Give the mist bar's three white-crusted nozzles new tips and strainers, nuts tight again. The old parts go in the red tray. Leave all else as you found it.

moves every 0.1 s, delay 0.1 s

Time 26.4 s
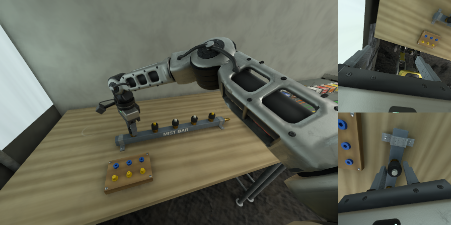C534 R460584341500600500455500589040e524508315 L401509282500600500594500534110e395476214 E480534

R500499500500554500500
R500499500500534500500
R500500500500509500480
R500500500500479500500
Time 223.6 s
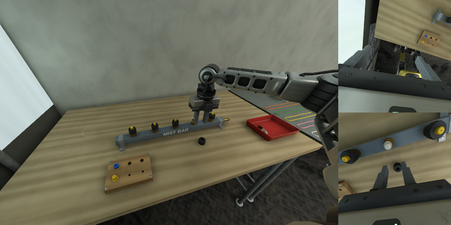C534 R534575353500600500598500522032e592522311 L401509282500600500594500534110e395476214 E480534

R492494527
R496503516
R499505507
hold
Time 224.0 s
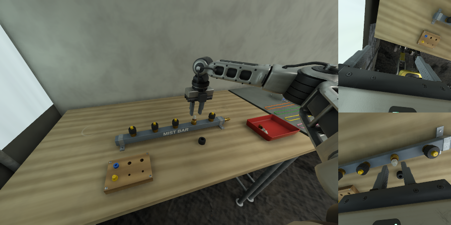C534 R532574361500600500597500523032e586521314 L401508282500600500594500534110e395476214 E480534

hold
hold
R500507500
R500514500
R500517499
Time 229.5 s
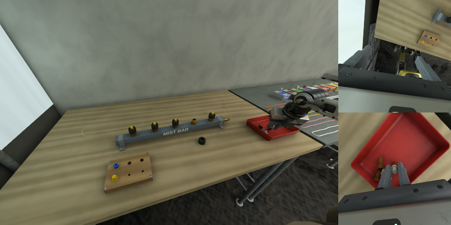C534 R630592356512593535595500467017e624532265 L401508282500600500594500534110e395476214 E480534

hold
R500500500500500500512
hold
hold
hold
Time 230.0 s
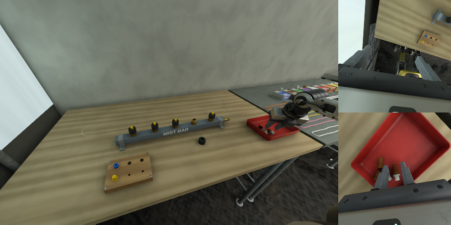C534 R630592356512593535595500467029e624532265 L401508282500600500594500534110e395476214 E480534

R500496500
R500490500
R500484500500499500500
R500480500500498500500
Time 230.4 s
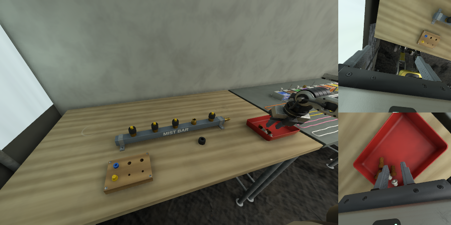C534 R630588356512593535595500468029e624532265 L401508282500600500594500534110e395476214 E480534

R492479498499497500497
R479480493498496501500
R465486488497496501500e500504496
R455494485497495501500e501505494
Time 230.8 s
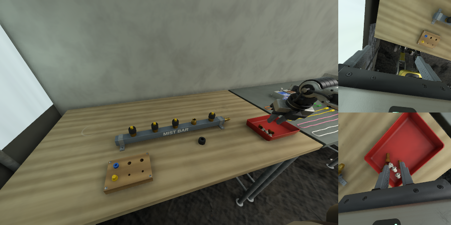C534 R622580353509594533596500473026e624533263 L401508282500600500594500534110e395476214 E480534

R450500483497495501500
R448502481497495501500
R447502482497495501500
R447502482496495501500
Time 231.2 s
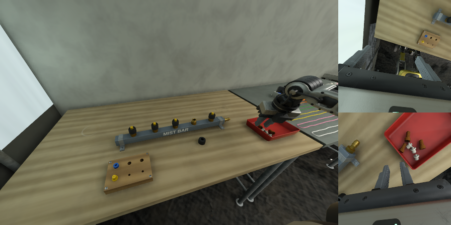C534 R600580346506595530598500480026e625533263 L401508282500600500594500534110e395476214 E480534

R448502482496495501500
R448501482497495501500
R448502482497495501500
R448502482496495501500
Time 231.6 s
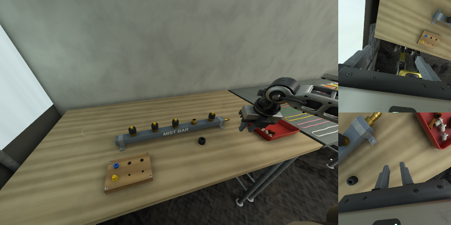C534 R578581338503596526599500487026e623531269 L401508282500600500594500534110e395476214 E480534

R448502482496495500500
R448501482497495500500
R448501482497495501500
R448501482497495501500e479490538 Le500500499
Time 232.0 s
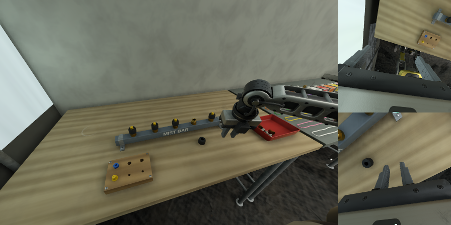C534 R555582331502598522600500494026e618529283 L401508282500600500594500534110e395476214 E480534

R448502482496495500500
R449501482497495500500
R448502481496496501500
R448501482497496501500
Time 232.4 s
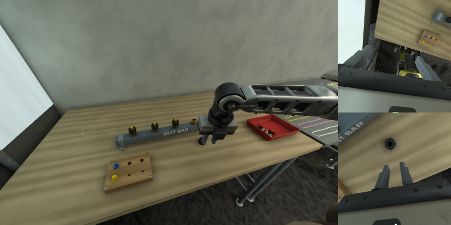C534 R533582323500599517600500501026e604524301 L401508282500600500594500534110e395476214 E480534

R448501482497495500500e455490537
R448501482497495500500
R448501482496495500500
R448502482496495501500
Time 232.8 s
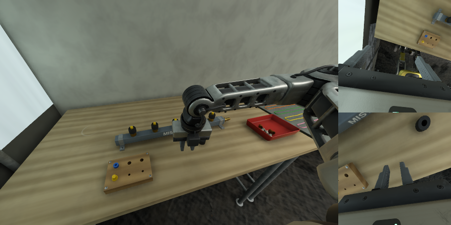C534 R511582315500599512600499508026e583521316 L401508282500600500594500534110e395476214 E480534

R448501482497495501500
R449501482497495500500
R449501481497495500500e442498509
R448501482497495500500e444499505
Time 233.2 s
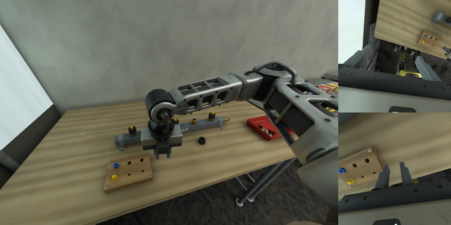C534 R489583308499600508599500515026e559521322 L401508282500600500594500534110e395476214 E480534

R448501482497495500500e446502501
R449501482497495500500e446502496
R450501482497495500500
R452501483497495500500
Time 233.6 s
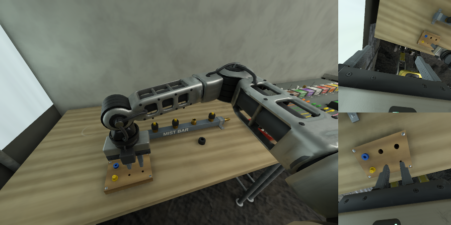C534 R467584300500600503598499522026e536521321 L401509282500600500594500534110e395476214 E480534

R462504486497496500500
R476508491498497500500
R488508496
R496505499500499501500
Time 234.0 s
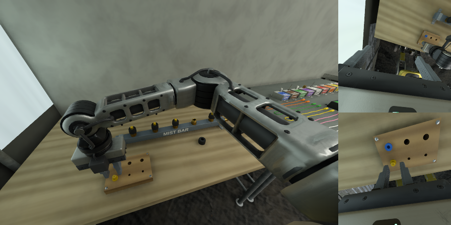C534 R456586296500600500597500526026e524524318 L401508282500600500594500534110e395476214 E480534

hold
hold
hold
R500508501
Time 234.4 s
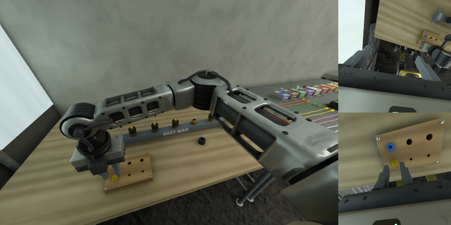C534 R456587296500600500596500527026e524525318 L401508282500600500594500534110e395476214 E480534

R501515500
R501513500
R500506500
hold
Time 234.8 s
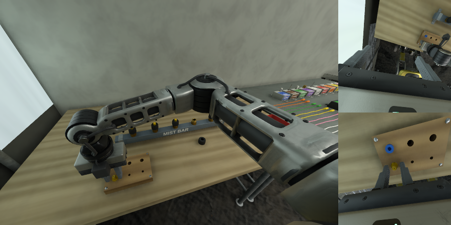C534 R456591296500600500596500527026e524527318 L401508282500600500594500534110e395476214 E480534

hold
R500500500500500500481
hold
hold
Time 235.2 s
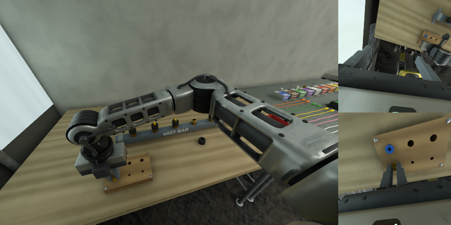C534 R456591296500600500596500527011e524527318 L401508282500600500594500534110e395476214 E480534

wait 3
R500494500
R500488501
R499485505
R497486511
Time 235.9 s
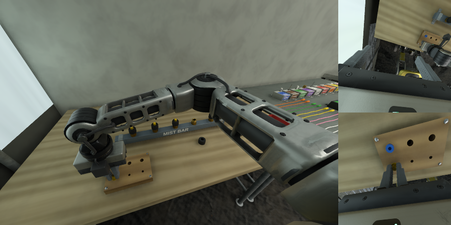C534 R456588296500600500596500527011e524525318 L401508282500600500594500534110e395476214 E480534

R494491518
R493497522
R494503519
R496506514
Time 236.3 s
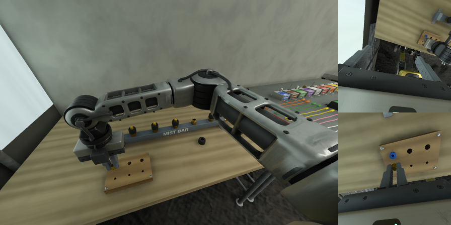C534 R453585304500600500596500526011e524525318 L401508282500600500594500534110e395476214 E480534

R498507507
R499507502
R500507500
R500506500
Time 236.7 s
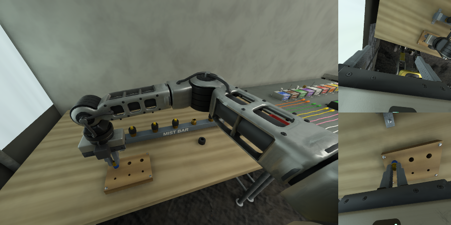C534 R453588306500600500596500527011e524526318 L401508282500600500594500534110e395476214 E480534

R500504500
hold
hold
R500501500500500500516
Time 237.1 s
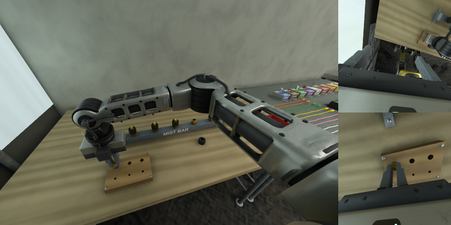C534 R453589306500600500596500527011e524527318 L401508282500600500594500534110e395476214 E480534

hold
hold
hold
R500502500
R500506500
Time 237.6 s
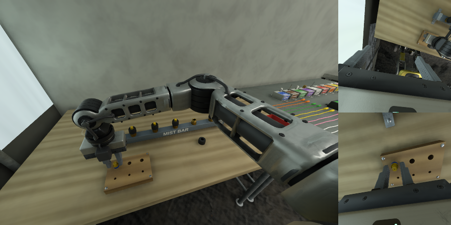C534 R453590306500600500596500527027e524527318 L401508282500600500594500534110e395476214 E480534

R500508500
R500506499
hold
R500501500
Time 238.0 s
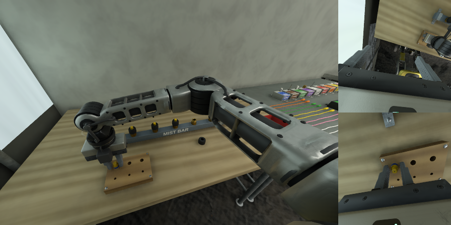C534 R453592306500600500596500527027e523528318 L401508282500600500594500534110e395476214 E480534

R500500500500500500484
R500500500
hold
hold
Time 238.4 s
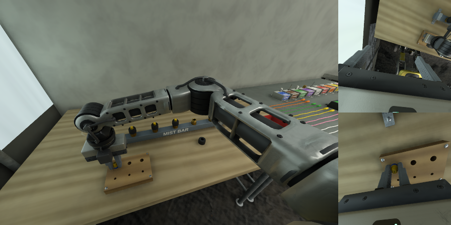C534 R453592306500600500596500527017e523528318 L401508282500600500594500534110e395476214 E480534

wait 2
R500492500
R500483500
R500478500
R501478501
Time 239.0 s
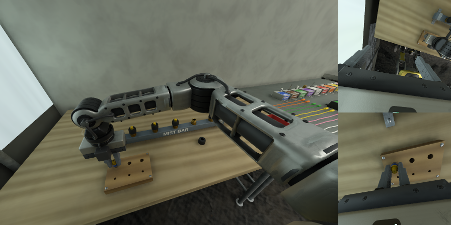C534 R453587306499600500596500527017e524525318 L401508282500600500594500534110e395476214 E480534

R508478506
R516479511
R529483520
R538489527
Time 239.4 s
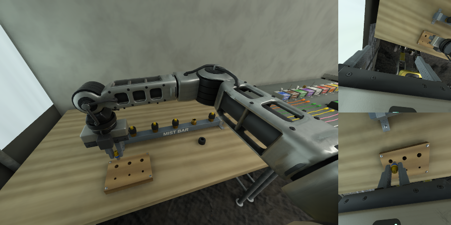C534 R459578311499600500596500527017e531521320 L401509282500600500594500534110e395476214 E480534

R543491531
R544492531
R544492531
R544492530
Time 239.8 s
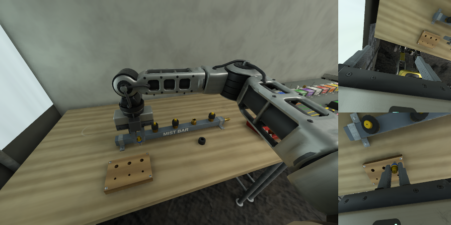C534 R478574324499600500596501527017e550520323 L401508282500600500594500534110e395476214 E480534

R544491530e541494497
R544491531
R543492531
R543493531
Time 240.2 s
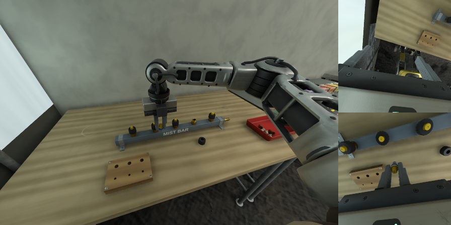C534 R497571337499600500596501527017e567519321 L401508282500600500594500534110e395476214 E480534

R544494531
R544496531
R544499531
R544503531
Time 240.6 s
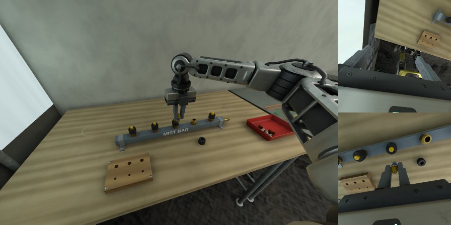C534 R515569350499600500596501527017e580520317 L401508282500600500594500534110e395476214 E480534

R542506529
R537509526
R526512519
R514512511
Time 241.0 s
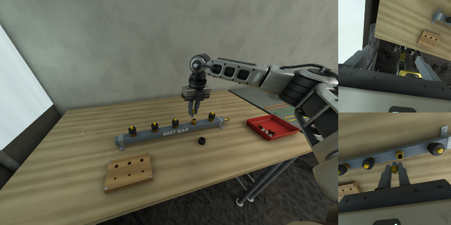C534 R531573360499600500596501527017e586523314 L401508282500600500594500534110e395476214 E480534

R506508504
hold
hold
R499500500
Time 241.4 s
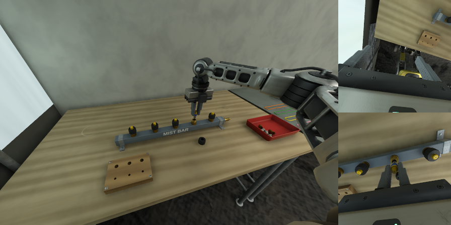C534 R532575362500600500596500527017e587524314 L401508282500600500594500534110e395476214 E480534

hold
R499502500
R499504499
R500506499
R500506500
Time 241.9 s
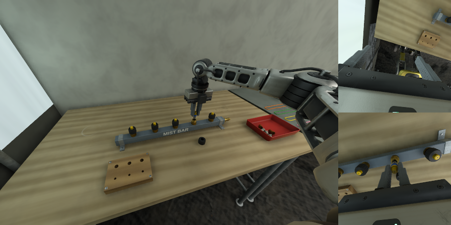C534 R532576361500600500596500527017e587524314 L401508282500600500594500534110e395476214 E480534

R500506500e500499500
R500506500e500499500
R500505500
R500505500
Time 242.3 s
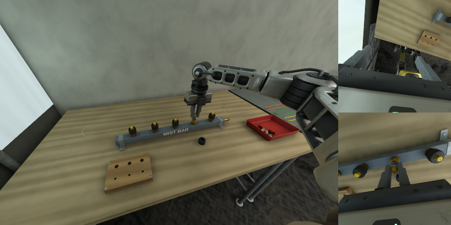C534 R532579361500600500596500527017e587525314 L401509282500600500594500534110e395476214 E480534

R500506500
R500506500
R500506500
R500505500
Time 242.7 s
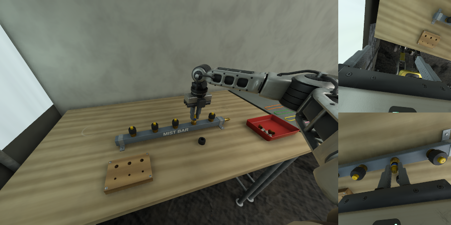C534 R532581361500600500596500527017e587526314 L401509282500600500594500534110e395476214 E480534

R500503500
hold
hold
R500500500500500500515
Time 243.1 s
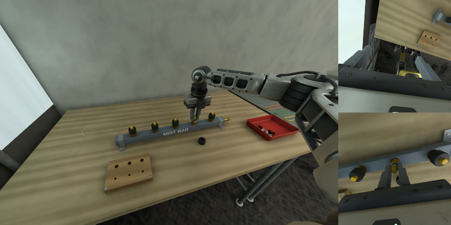C534 R532582361500600500596500527017e587526314 L401509282500600500594500534110e395476214 E480534

hold
hold
hold
R500497500500499500500
R500490500500497500500
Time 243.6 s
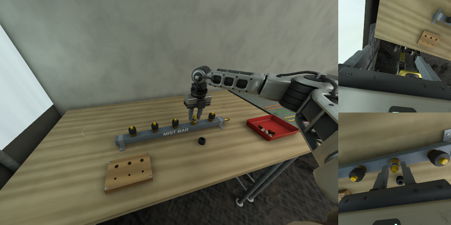C534 R532582361500600500596500527032e587526314 L401509282500600500594500534110e395476214 E480534

R500483500500495500500
R500479500500494500500
R502482494500492500516
R505488483500488500500
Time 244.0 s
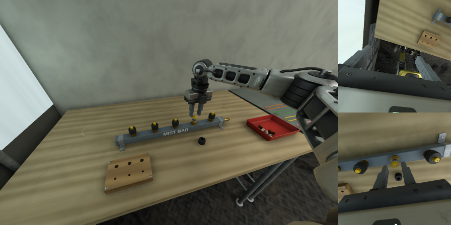C534 R532574360500600500593500536046e587523314 L401509282500600500594500534110e395476214 E480534

R508502472500486500500
R511518464500485500500
R511530462500485499500
R510535465500485500500
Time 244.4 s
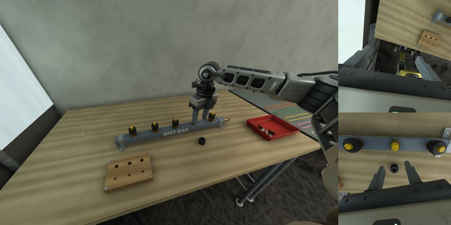C534 R536580347500600501584500555048e597526308 L401509282500600500594500534110e395476214 E480534

R507532473499487500500
R504526484499491500500
R501516494500495500500e502502499
R501507498500498500500e502499499
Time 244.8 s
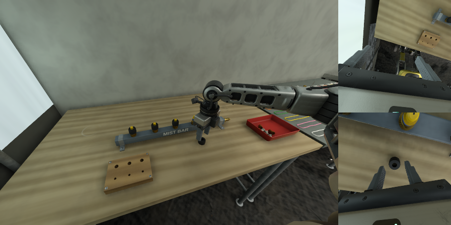C534 R538591339500600500575500566048e601530304 L401509282500600500594500534110e395476213 E480534

Re500499500
hold
hold
R500506501
R500513500
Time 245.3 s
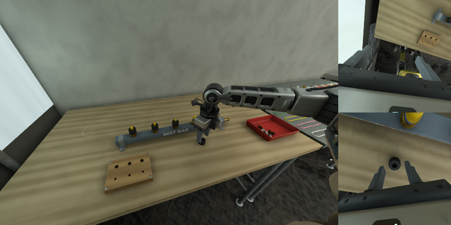C534 R538592339500600500575500567048e601530304 L401509282500600500594500534110e395476214 E480534

R500516499
R500514500
R501509500
R500505500
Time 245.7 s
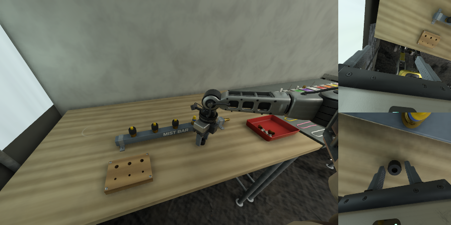C534 R538598339500600500575500567048e601532305 L401509282500600500594500534110e395476213 E480534

hold
R500500500
R500500500500500500473
hold
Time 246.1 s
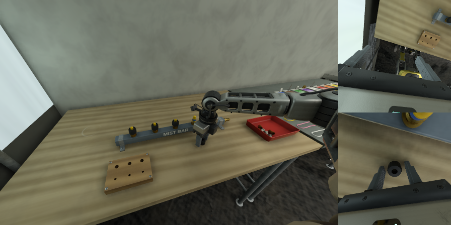C534 R538599339500600500575500566031e601532305 L401509282500600500594500534110e395476213 E480534

hold
hold
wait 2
R500492500
R500483501
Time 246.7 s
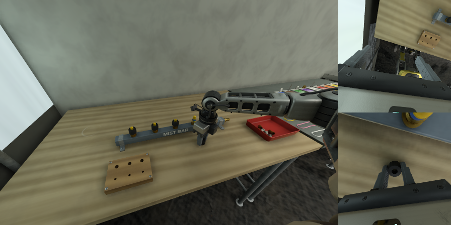C534 R538598339500600500575500567030e601531304 L401509282500600500594500534110e395476213 E480534

R498471507500501500500
R496464515
R493460525500502500500
R491461532e481484514
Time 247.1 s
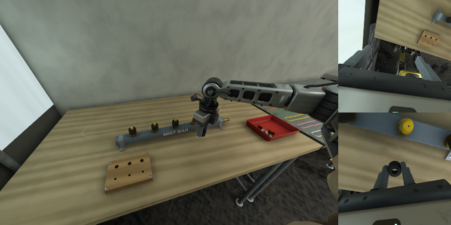C534 R537583345500600500576500565030e598528307 L401509282500600500594500534110e395476214 E480534

R489469537500501500500
R489479539500501500500
R492493530
R495502518501501500500
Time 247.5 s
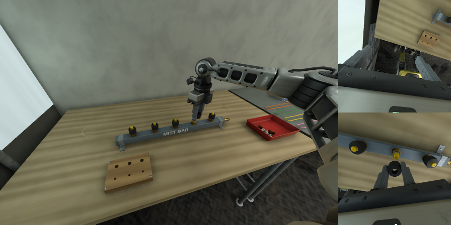C534 R533574359500600499577501564030e588523313 L401509282500600500594500534110e395476213 E480534

R498505508
hold
hold
hold
